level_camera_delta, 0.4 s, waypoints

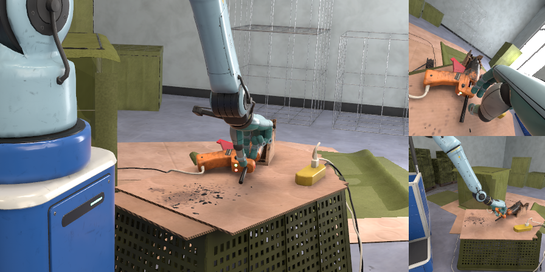R 126 429 1536, 11 95 28, 42 -30 86, 24, tips 18 35 148, 29 77 149, 7 76 149, -12 48 78, -26 46 71. Camera 869, 1 24 97, 100 -4 0

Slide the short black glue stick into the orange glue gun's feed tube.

R500504501500488497501t500499500i500500500m500501500r500500500l500500500
